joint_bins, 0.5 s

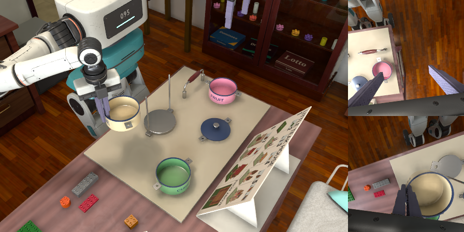R joints 118 75 -97 122 -73 104 -105, 346 -333 227, 1 0 -100, 45 89 0, 4. L joints 136 57 -116 93 -66 102 -147, 440 350 302, 0 0 -100, 0 100 0, 128. Torso joints 340. Camera 964 -780 1010, -41 55 -73, 80 60 0

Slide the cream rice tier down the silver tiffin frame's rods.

154 82 130 122 165 128 244 0 128 128 128 128 128 128 128 255 127
